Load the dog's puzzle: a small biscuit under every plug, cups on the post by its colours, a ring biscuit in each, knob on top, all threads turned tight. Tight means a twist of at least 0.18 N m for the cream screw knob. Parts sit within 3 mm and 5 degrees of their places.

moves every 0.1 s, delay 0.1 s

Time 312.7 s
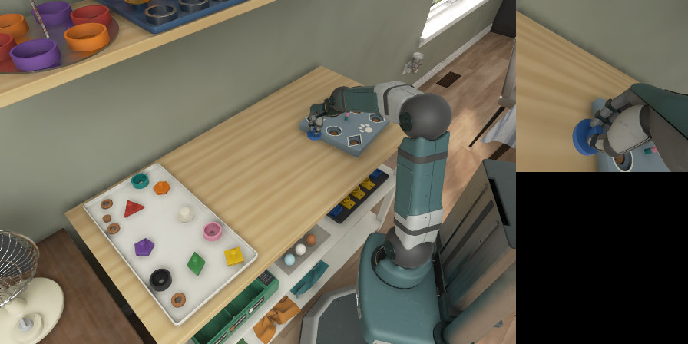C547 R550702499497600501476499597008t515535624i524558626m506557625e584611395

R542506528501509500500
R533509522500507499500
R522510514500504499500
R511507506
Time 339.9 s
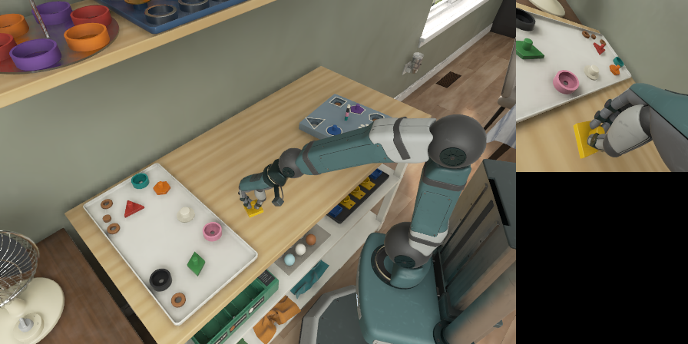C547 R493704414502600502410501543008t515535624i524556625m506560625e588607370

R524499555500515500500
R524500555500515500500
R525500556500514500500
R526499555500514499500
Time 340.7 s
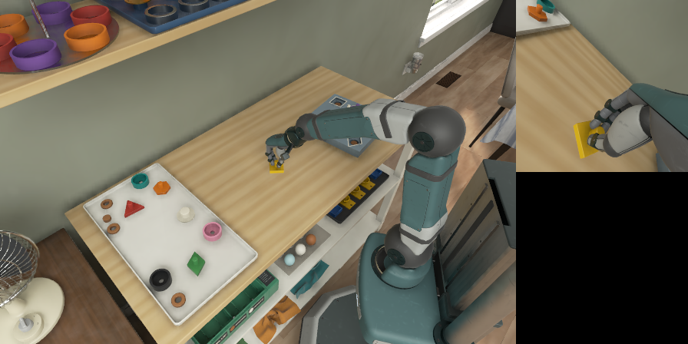C547 R512704458502600499435502576008t515535624i524556625m506560625e583608379

R529499552500512500500
R530499552500512500500
R531500551500511500500
R531500550501511500500
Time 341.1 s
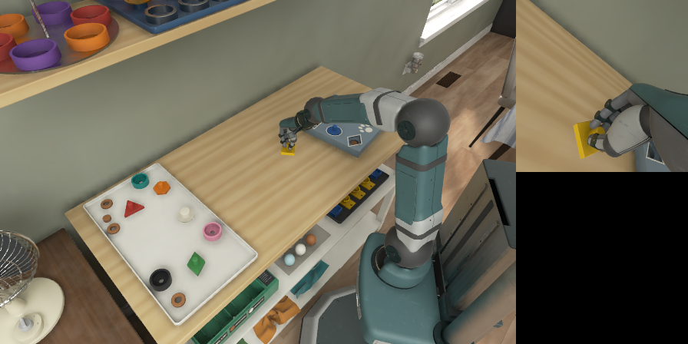C547 R524703480502600498450502586008t515535624i524556625m506560625e580610388

R532499550501510500500
R532499550500510500500t501507498m500495498
R532500549500510500500
R533500548500510500500
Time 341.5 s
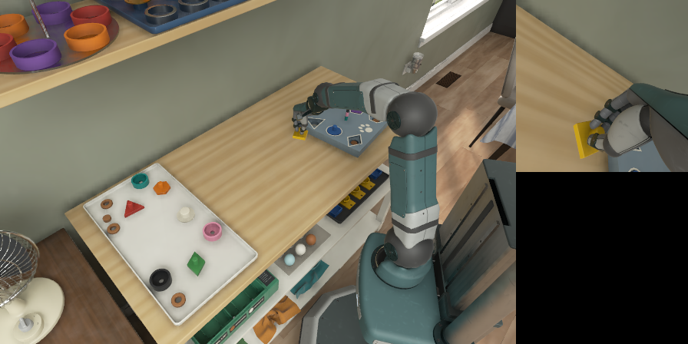C547 R536703500501600498463503593008t516535624i524556625m506560625e579614399

R534499547500509500500
R535499546501509500500
R535500546501508500500
R535500545500508500500
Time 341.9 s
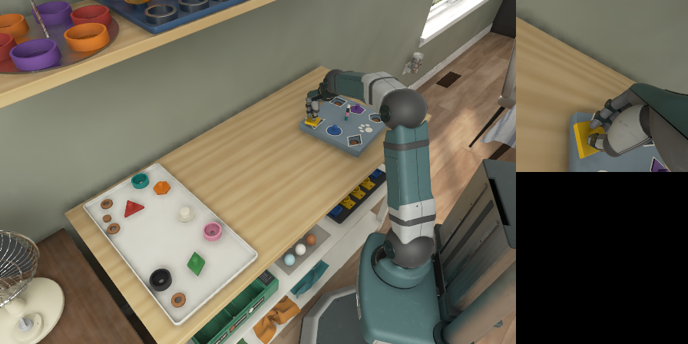C547 R550702520500600497476503597008t516535624i524556625m506560625e580620412

R535499545500508500500
R535499544501507500500
R535500544501507500500
R534502544500507500500
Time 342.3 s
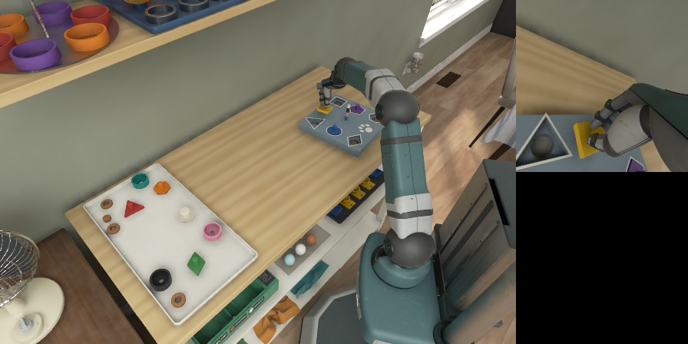C547 R564702540500600497487503599008t516535624i524556625m506560625e583629426

R533504543500507500500
R531506541501506500500
R524508530501504500500
R516510519501503500500
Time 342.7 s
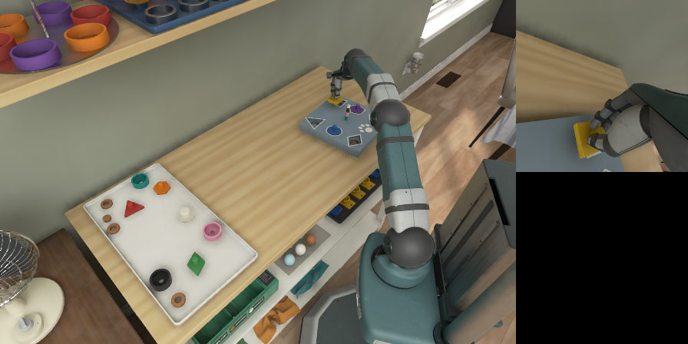C547 R577705557499600496496504600008t516535624i524556625m506560625e587647441

R507506509
R503502503
R501499501
hold
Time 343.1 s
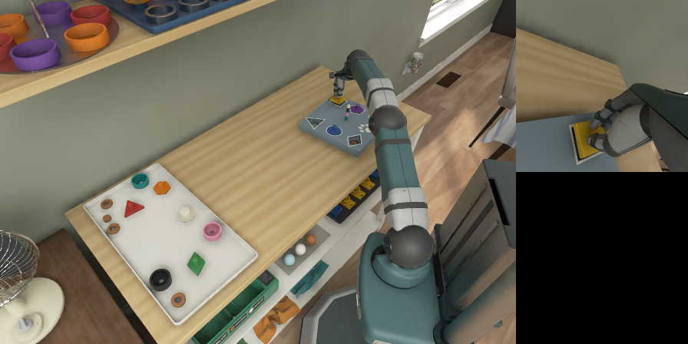C547 R580707561499600496498504600008t516535624i524556625m506560625e589655445

hold
R501502500502499499500
R501505500504499499500
R501506500504499499500
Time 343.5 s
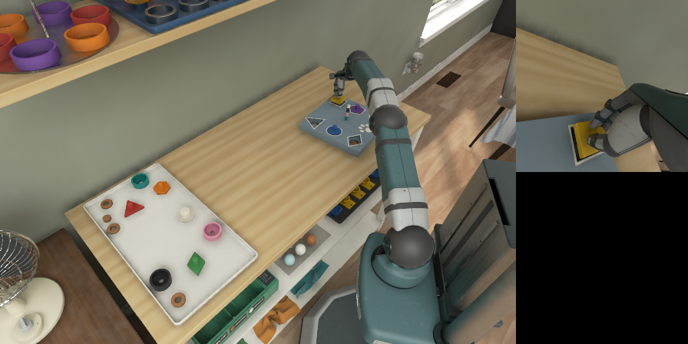C547 R581708561499600498497502600008t516535624i524556625m506560625e589655445

R500507500
R500509500500500500500
R500510500499500500500
R500514500498500500500
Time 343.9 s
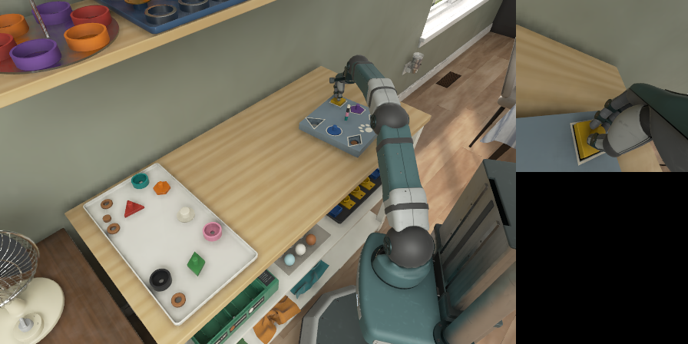C547 R581710561500600501497499600007t516535624i524556625m506559625e589652444

R499515501497500500500
R499516502494499499500
R499513501493499499500i499500500
R500514500500500500500
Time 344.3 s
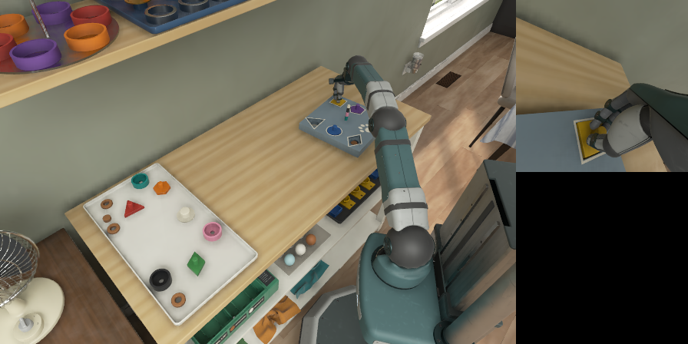C547 R581713562500600496496504600007t516535624i524555625m506559624e589657446

R500514498506500500500i499498500m500498500
R500514498505500500500
hold
R500514500500500500500
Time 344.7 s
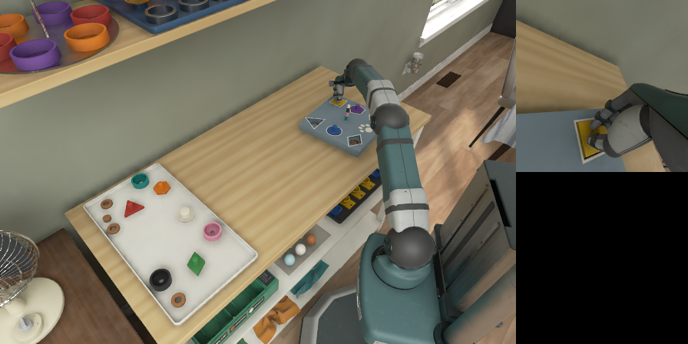C547 R581713561500600502496498600008t516535624i523556625m506560625e589652444

hold
hold
R500508501t500505499i500498499
R500503501t500502500i500499500m500499500
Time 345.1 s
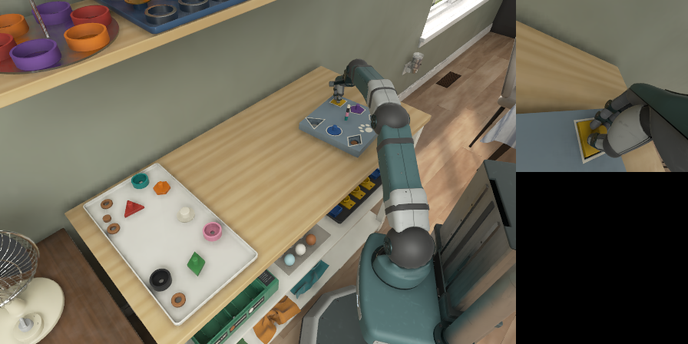C547 R581713561500600503496497600007t516536624i523556625m506560626e589651443

R500502500t500499500i500501500m500501500
R499501499t500497500i500504500m500504500
R495493497t500495500i500506500m500505500
R488484492500499501500t500486500i500516499m500512499
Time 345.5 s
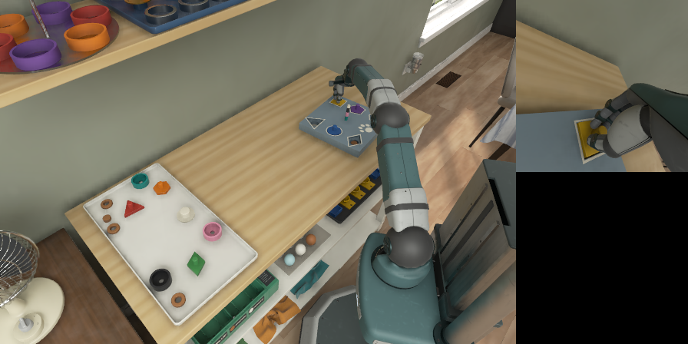C547 R580712561500600502496498600012t516534624i524558625m506563626e589651443

R476479483500498501500t499489500i500513500m500512499
R465482475500497502500i500509500m500510498
R459488472500496502500m500501500
R456493470500496503500m500497500
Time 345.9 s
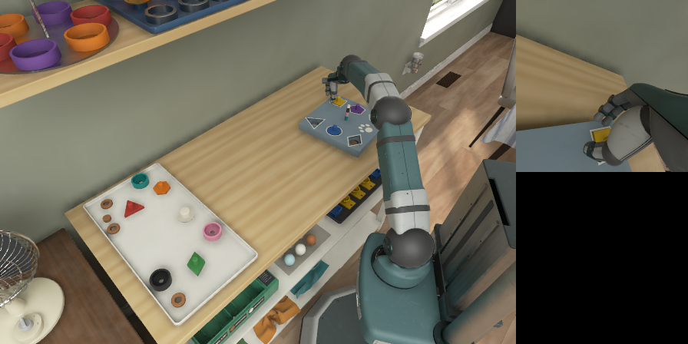C547 R569705553498600502493497600036t515523624i524571625m506576624e585642437

R455496469500496503500
R455498469500496503500m500497500
R455500469499495502500
R455501469499495502500
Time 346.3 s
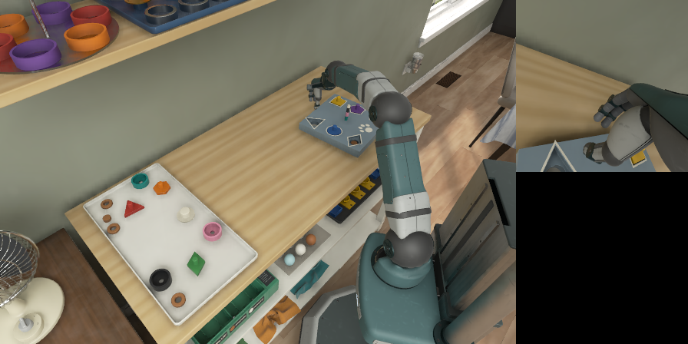C547 R550703540493600503487496599035t515522624i524571625m506572625e580632427

R454500469499495503500
R453500469499495503500
R454501469499494503500
R454501469499494503500
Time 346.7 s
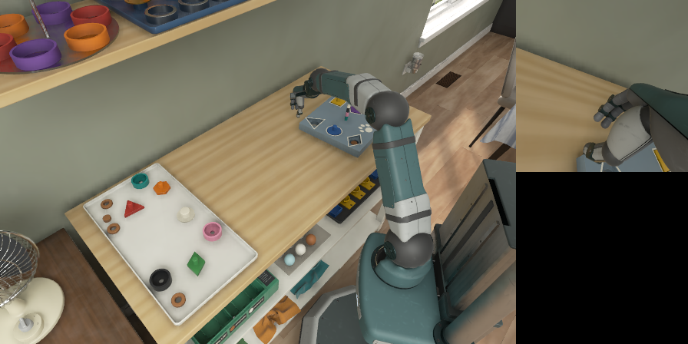C547 R531704526490599501479497598034t515522624i524571625m506571625e574626420

R454500469499494503500
R454501469499494503500
R454501469499494502500
R454500469499494503500
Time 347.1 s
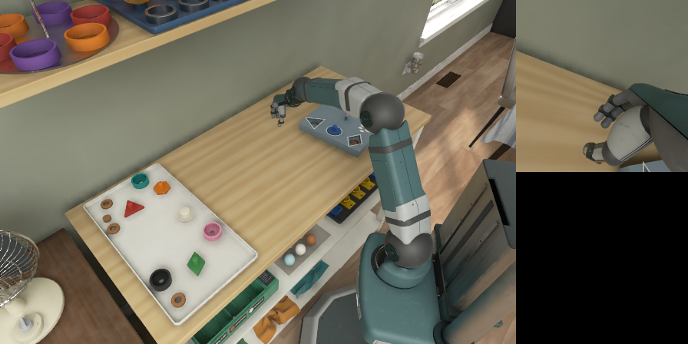C547 R512704513486599499470497595034t515522624i524571625m506571625e569623414

R454501469499494503500
R454501469499494502500
R454500469498494502500
R454500468498494503500
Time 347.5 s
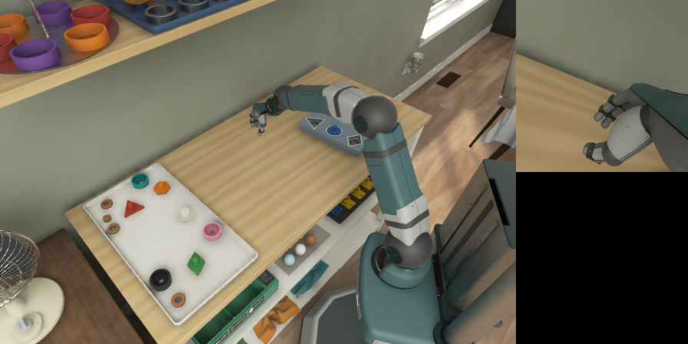C547 R492704500483598496462497592034t515522624i524571625m506571625e564623410

R454501468499494503500
R454501469499494502500
R454501469498494502500
R455500468498494502500
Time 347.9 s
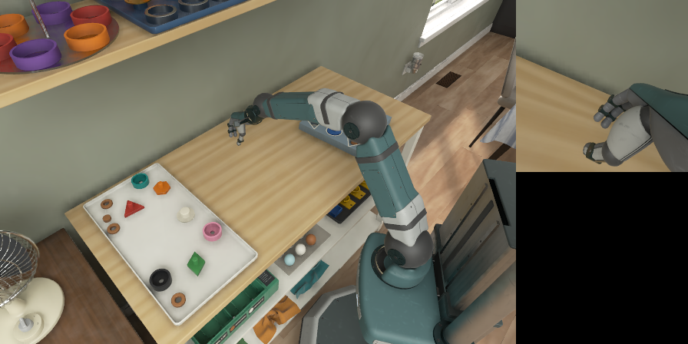C547 R473704487480598492454498589034t515522624i524571625m506571625e557624406

R455500468499494503500
R454500469499495503500
R454501469498495502500
R455501469498495502500
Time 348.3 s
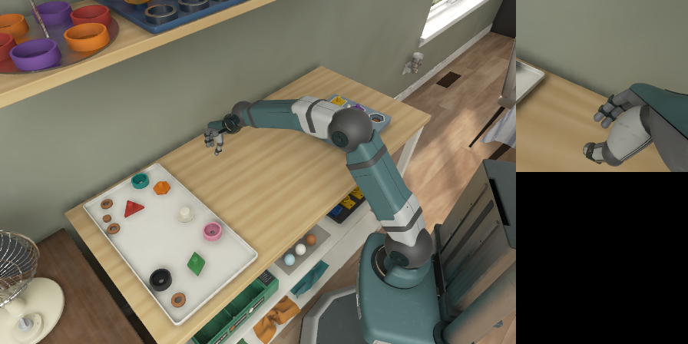C547 R454704474478597488446498584034t515522624i524571625m506571625e550627404

R455502468498495502500
R455502468498495502500
R454503469498495502500
R455504469498495502500
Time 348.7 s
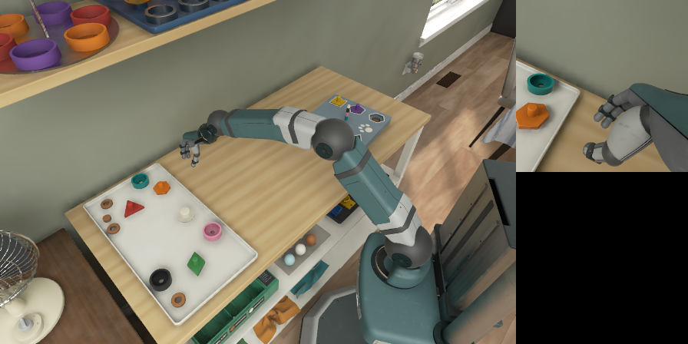C547 R435705460477596483440499580034t515522624i524571625m506571625e540633402

R457506470498495502500
R460508472499496502500
R468509478499497502500
R478509484500497501500
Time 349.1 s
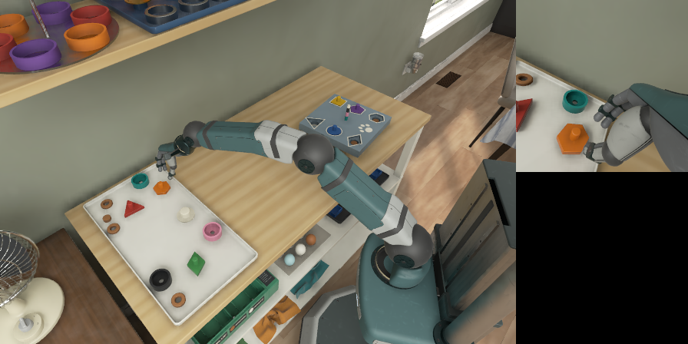C547 R417708448476595479435500576034t515522624i524571625m506571625e530643400

R489505492
hold
hold
hold
hold
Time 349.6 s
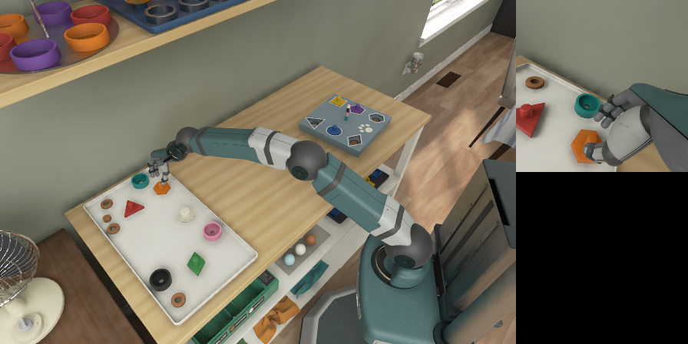C547 R413710445476595479433500574034t515522624i524571625m506571625e526647399

R500505500t500504500i500495500m500496500
R500510500
R500513500i500495500m500496500
R500513500t500503500i500495500m500496500
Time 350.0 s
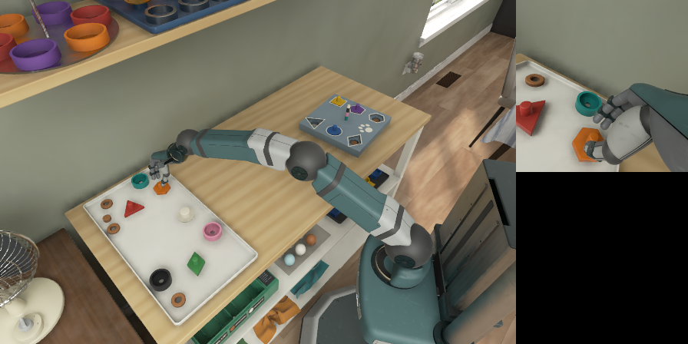C547 R413713445476595479433499574028t515525624i524567625m506568625e526648400

R500510500t500503500i500495500m500496500
R500507500t500503500i500495500m500496500
R501504500t500504500i500495500m500496500
Ri500495500m500496500
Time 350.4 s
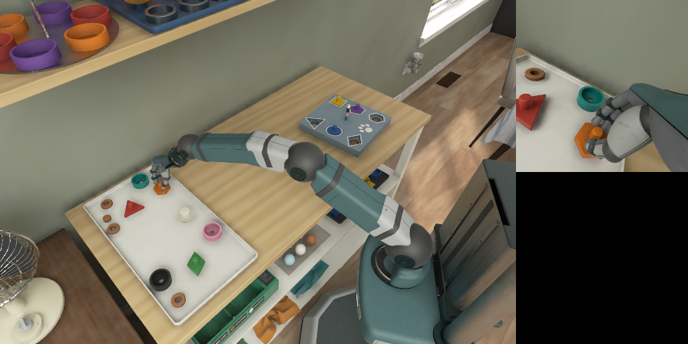C547 R413717445476595479433499574020t515528624i524562625m506563625e525649400

Rt500504500i500495500m500496500
Rt500504500i500495500m500496500
Rt500504500i500494500m500496500
Rt500499500i500497500m500496500
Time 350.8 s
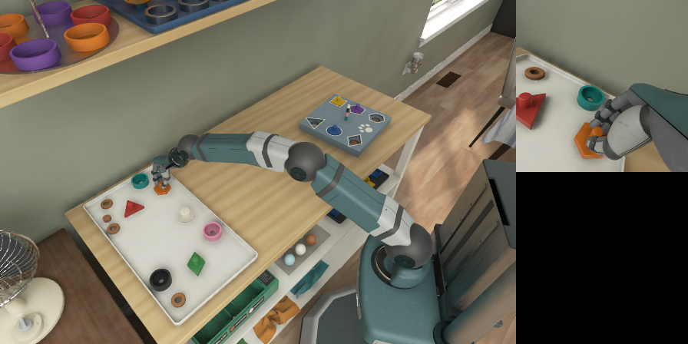C547 R413717445476595479433499574011t515532624i524557626m506559625e525649400

Rt500501500m500500499
R500500500500500499500t500506498i499497498m500499499
R499500500502496497500t501510497i499497498
R498499499505491494500m500498499
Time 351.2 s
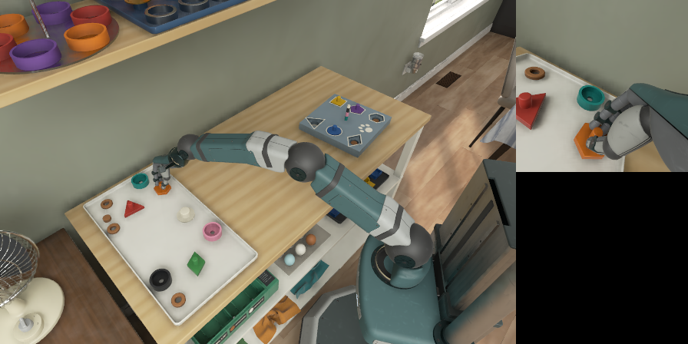C547 R413717445477595479433500574009t515532624i524555626m506558625e525649400

R498499499507488493500t501508498i499496499m500497499
R499499499508488494500m500496499
R499500499508487494500
R498499499508487494500
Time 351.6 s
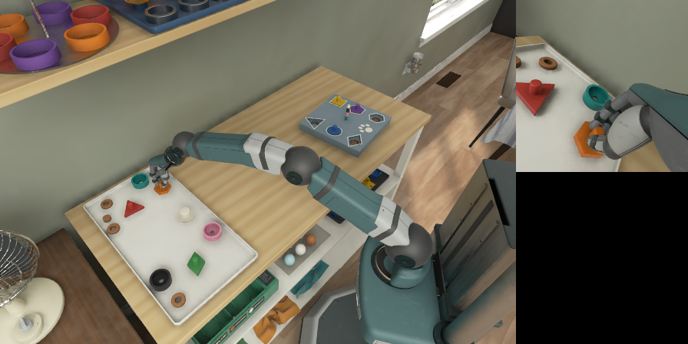C547 R413717445489599487421500561008t515533624i524555626m506558625e523653400

R498500499508487495500
R499500498508487495500
R500500498508487496500
R499501498509487496500
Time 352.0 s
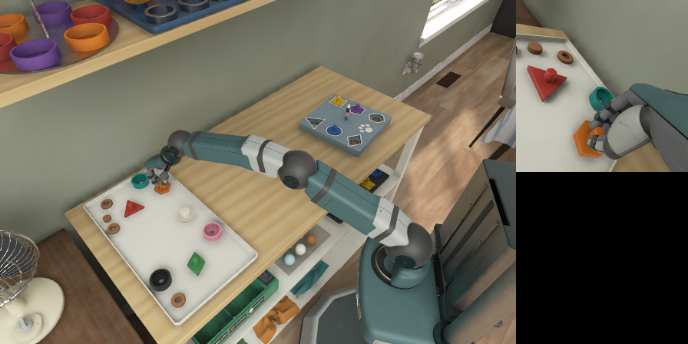C547 R412717445499600498410500544008t515533624i524554626m506558625e521656400

R499500498509486496500
R500500498509486497500
R500500498509487497500
R500499499508489498500
